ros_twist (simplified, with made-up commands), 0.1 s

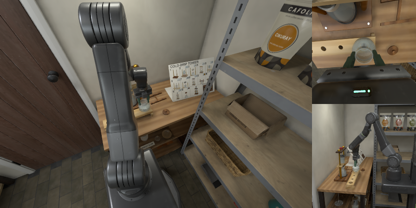R 463 -209 856, 0 0 -100, -1 -100 0, 52. Base. Camera -97 -35 1458, 62 -29 -73, -43 -90 0

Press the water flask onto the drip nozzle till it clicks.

twist: {linear: {x: 0.004, y: -0.002, z: 0.098}, angular: {x: 0.00, y: 0.00, z: 0.00}}
gripper: {position: 0.042}
cmd_vel: {linear: {x: 0.000, y: 0.000}, angular: {z: 0.00}}
